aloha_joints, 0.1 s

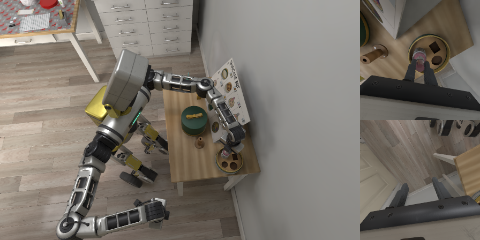R joints 121 67 -112 109 -77 93 -155, 399 -320 191, 0 0 -100, -26 97 0, 62. L joints 91 18 -89 60 90 -91 -65, 566 119 119, 1 0 -100, 96 -30 1, 20. Torso joints 323. Base. Camera 508 -326 1200, -21 41 -89, 90 44 -1
[1.584, 0.323, -1.562, 1.053, 1.575, -1.582, -1.140, 0.18, 2.115, 1.172, -1.953, 1.903, -1.340, 1.622, -2.707, 0.56, 0.323, 0.000, 0.000, 0.000]

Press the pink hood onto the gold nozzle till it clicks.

[1.575, 0.318, -1.566, 1.044, 1.575, -1.578, -1.146, 0.00, 2.114, 1.168, -1.952, 1.897, -1.339, 1.623, -2.708, 0.56, 0.323, 0.000, 0.000, 0.000]
